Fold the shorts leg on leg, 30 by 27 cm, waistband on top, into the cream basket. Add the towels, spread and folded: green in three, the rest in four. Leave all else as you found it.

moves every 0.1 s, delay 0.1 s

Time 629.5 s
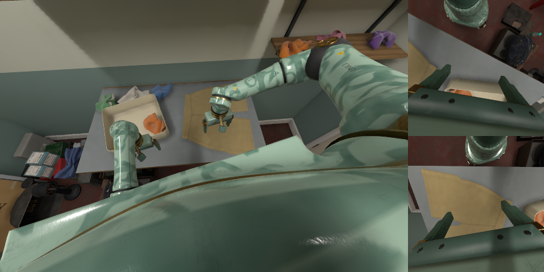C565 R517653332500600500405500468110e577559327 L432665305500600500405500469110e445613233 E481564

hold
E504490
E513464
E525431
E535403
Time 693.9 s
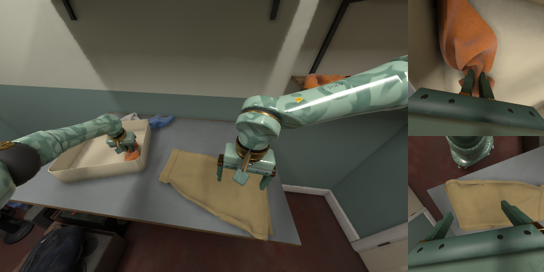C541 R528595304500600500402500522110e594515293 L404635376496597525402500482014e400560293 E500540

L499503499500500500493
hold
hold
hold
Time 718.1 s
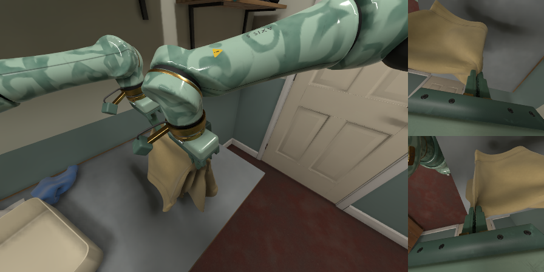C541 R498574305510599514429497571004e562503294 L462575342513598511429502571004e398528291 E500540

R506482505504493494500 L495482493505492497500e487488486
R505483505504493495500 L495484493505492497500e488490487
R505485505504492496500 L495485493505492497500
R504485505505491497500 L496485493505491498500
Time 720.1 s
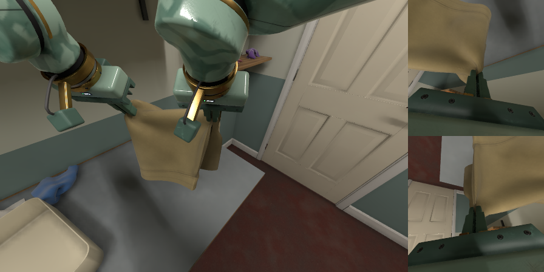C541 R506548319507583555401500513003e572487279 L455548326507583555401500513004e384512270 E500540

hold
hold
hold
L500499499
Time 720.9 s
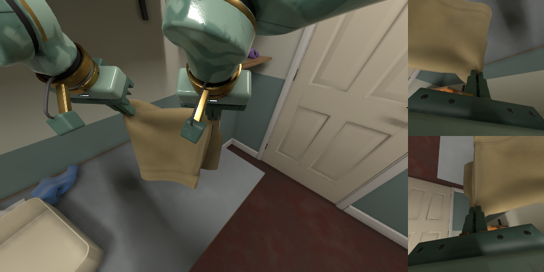C541 R507548320505582557400500510003e573486279 L455547325506582557401500510004e384511269 E500540

hold
hold
hold
hold
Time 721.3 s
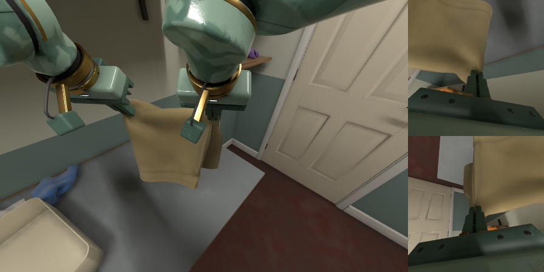C541 R507548320505582557400500510003e573486279 L455547325506582557401500510004e384511269 E500540

B500500504
B499500511
B499500520
B499500528
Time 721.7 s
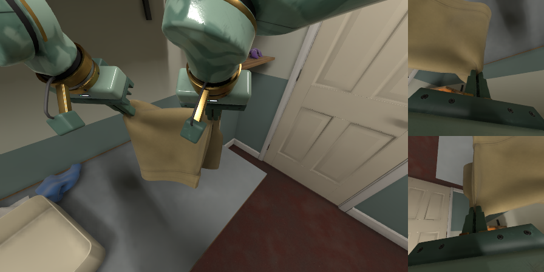C541 R507548320505582557400500510003e574486278 L455548325506582557401500510004e384511270 E500540

B498500536
B497499544
B497499551
B497499558
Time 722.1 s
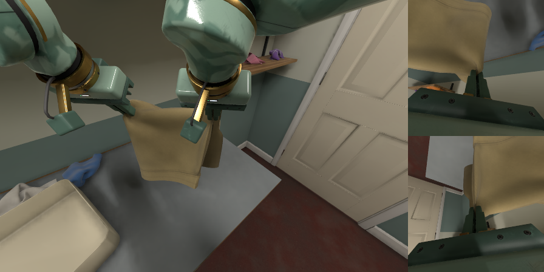C541 R507548320506582557400500510003e575486277 L455548325506582557401500510004e385511272 E500540

B497499564
B497499569
B496499573
R500499499 B496499576
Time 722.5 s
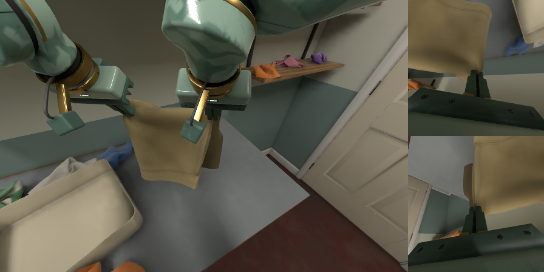C541 R507548320506582557400500510003e575486277 L455548325506582557401500510004e385511272 E500540

B496499579
B496499581
B495499582
B495498582
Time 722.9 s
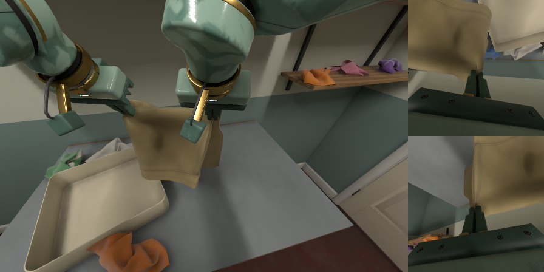C541 R507548320506582557400500510003e575486276 L455548325506582557401500510004e386511273 E500540

B496498581
B496499580
B496499577
B496499573
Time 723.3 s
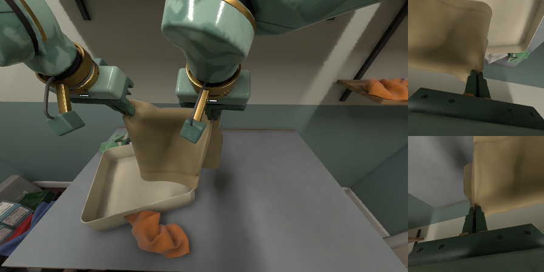C541 R507548320506582557400500510003e575486277 L455548325506582557401500510004e385511273 E500540

B496499569
B497499564
B497499558
B497499552
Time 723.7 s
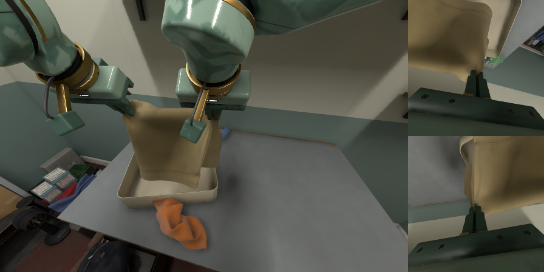C541 R507548320506582557400500510003e575487277 L455547325506582557401500510004e385511272 E500540

B498499545
B498500538
B498500530
B499500521
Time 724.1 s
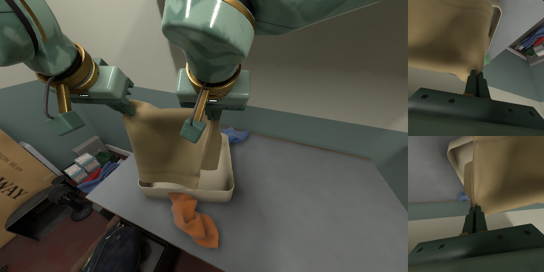C541 R507548320506582557400500510003e574486278 L455547325506582557401500510004e384511271 E500540

B500500513
hold
hold
hold
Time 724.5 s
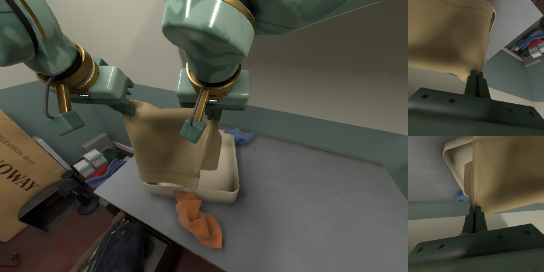C541 R507548320506582557400500510003e573486279 L455548325506582557401500510004e384511269 E500540

hold
hold
hold
hold
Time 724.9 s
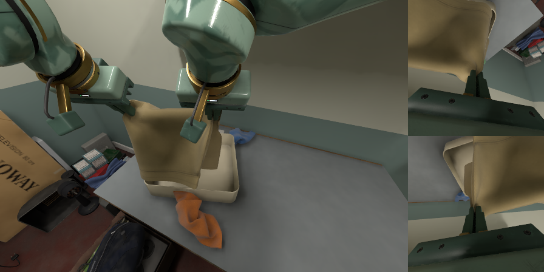C541 R507548320506582557400500510003e573487279 L455548325506582557401500510004e384511269 E500540

hold
hold
hold
hold
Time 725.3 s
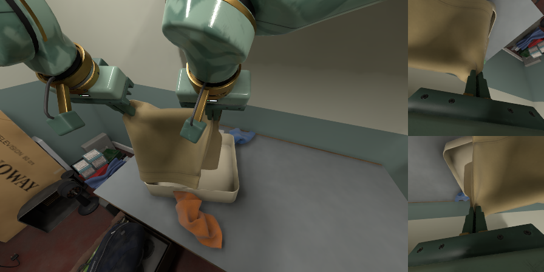C541 R507548320506582557400500510003e573487279 L455547325506582557401500510004e384511269 E500540

hold
hold
hold
hold
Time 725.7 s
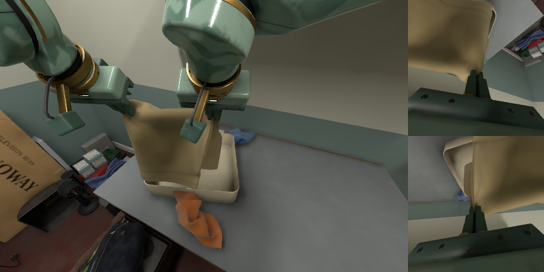C541 R507548320506582557400500510003e573487279 L455547325506582557401500510004e384511269 E500540

hold
hold
hold
hold
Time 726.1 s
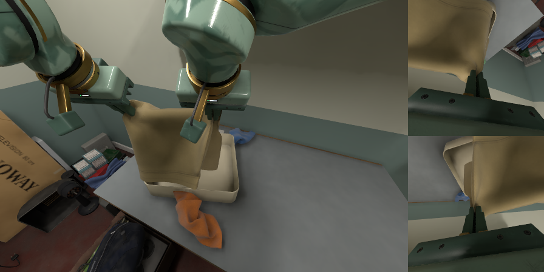C541 R507548320506582557400500510003e573487279 L455547325506582557401500510004e384511269 E500540

hold
hold
hold
R500500499 L500500499
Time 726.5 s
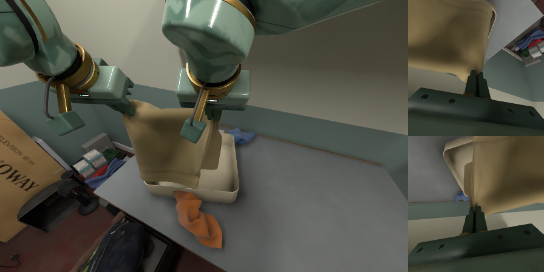C541 R507548320506582557400500510003e573487279 L455547325506582557401500510004e384511269 E500540

R501503499499500500500 L501504499499500500500
R501507498498500500500 L501508499498500500500
R502511497497500500500 L502513498497500501500
R502514497496500501500 L503516497496500501500
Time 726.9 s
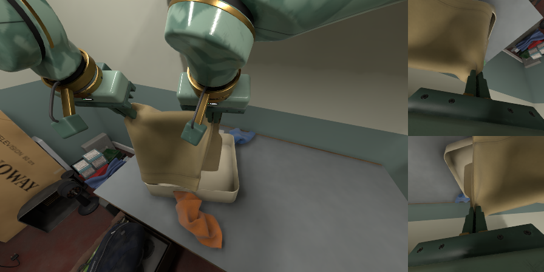C541 R507550320506583555400500510003e573487279 L456550325506583555401500510004e384512270 E500540

R502515496496501501500 L502517497495500501500
R502515496496501500500 L502518497495500501500
R501515496495500500500 L501517497495500500500
R501515495495500501500 L501517497495500500500
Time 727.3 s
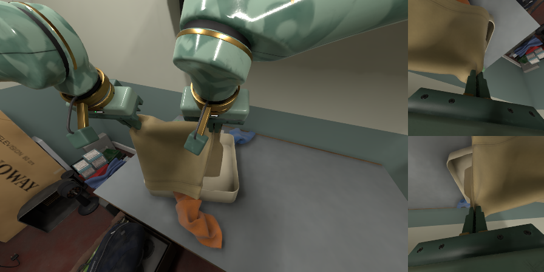C541 R508557318506587549401500511003e574490282 L457558324505587549401500511004e385514272 E500540

R501514494495500501500 L501517496495500501500
R501515494495500501500 L501517495495500501500
R500514494495500501500 L501517494495500501500
R500514494494500500500 L500517494495500500500
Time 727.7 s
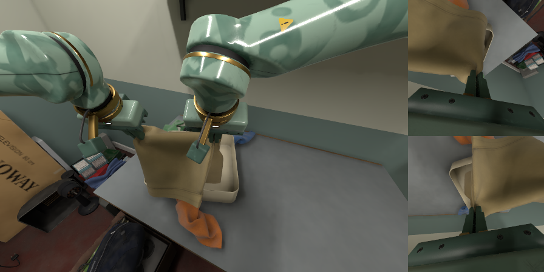C541 R508564316504590542401500511003e575494286 L457566322504591542401500511004e385516275 E500540

R500514493494500500500 L500517493494500500500
R500515493495500501500 L499516492494500501500
R500514492495500501500 L500516492495500501500
R500513492495500501500 L500516492495500501500
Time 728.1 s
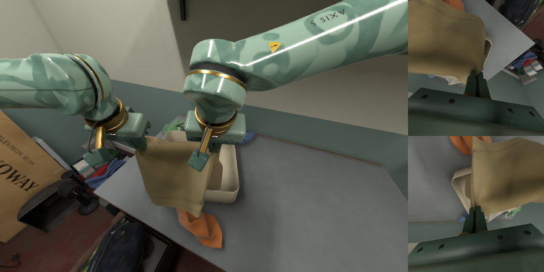C541 R508570314504594535401500511003e575498289 L457574319504594534401500511004e386519277 E500540

R499510494496500500500 L499512493496500500500
R500506496497500500500 L499508495497499500500
R500502497
hold
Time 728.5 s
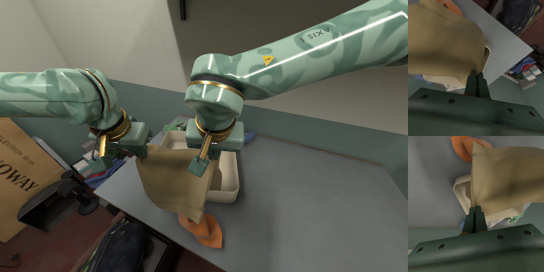C541 R508574311503596529401500511003e575501291 L457579317503596529401500510004e386521278 E500540

hold
hold
hold
hold
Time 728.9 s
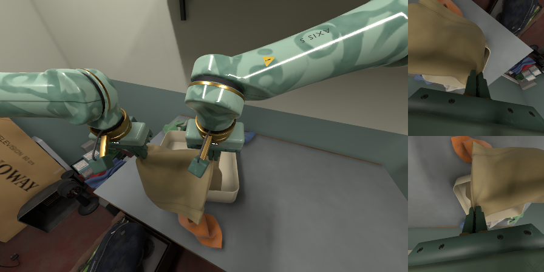C541 R508574311503596529401500511003e575501291 L457579317503596529401500510004e386521278 E500540

hold
hold
hold
hold
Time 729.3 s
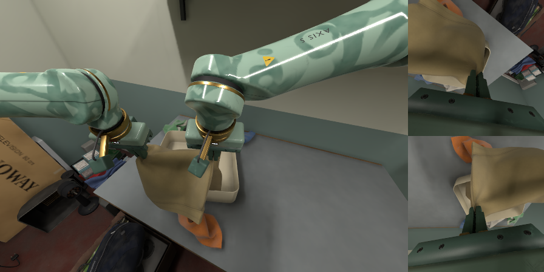C541 R508574311503596529401500511003e575501291 L457579317503596529401500510004e386521278 E500540

hold
hold
hold
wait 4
B503500500
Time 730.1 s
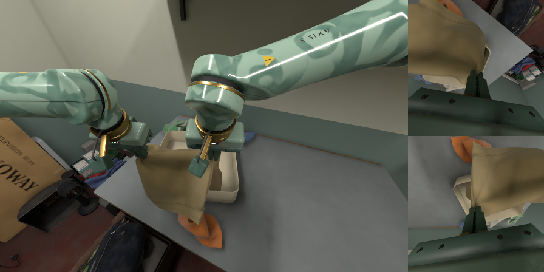C541 R508574311503596529401500511003e575501291 L457579317503596529401500510004e386521278 E500540

B508499500
R500500501 B514498501
B518497501
B521497500
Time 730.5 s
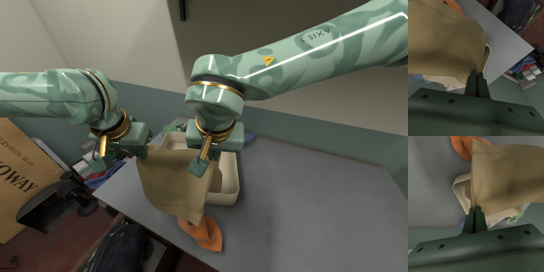C541 R508574311503596529401500511003e575501292 L457579317503595529401500510004e386521278 E500540

B523497500
B523497500
B522497500
B520497500
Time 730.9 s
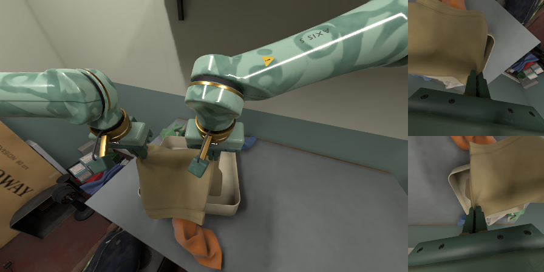C541 R508575311503596529401500511003e575501291 L457579317503596529401500510004e386521278 E500540

B517497500
B513498500
B507499500
hold
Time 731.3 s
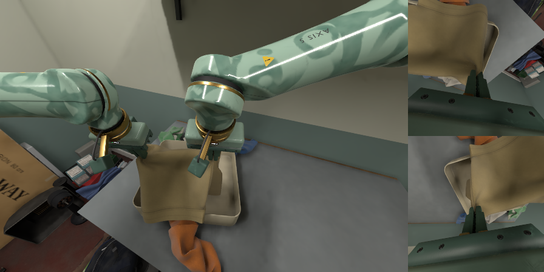C541 R508575311503596529401500511003e575501291 L457579317503596529401500510004e386521277 E500540

hold
hold
L500500500
hold
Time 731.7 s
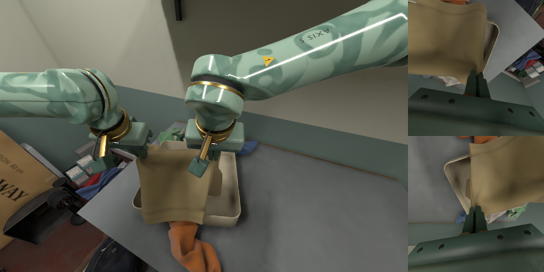C541 R508574311503596529401500511003e575501291 L457579317503596529401500510004e386521278 E500540

hold
hold
hold
hold
